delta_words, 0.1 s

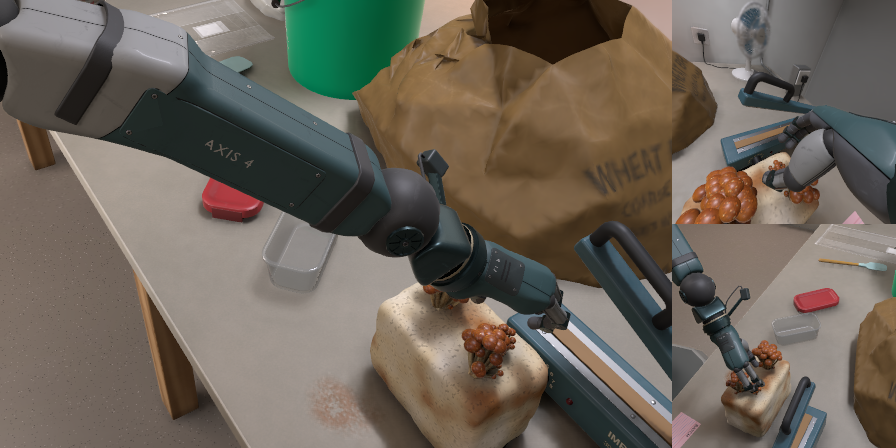R 206 606 524, 15 90 40, 94 0 -35, 48, tips 15 15 124, 21 78 125, 4 79 125. Camera 814, 2 69 73, 100 -3 0

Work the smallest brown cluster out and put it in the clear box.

R down 3 near 1 close 1t500500500i499499500m500500500
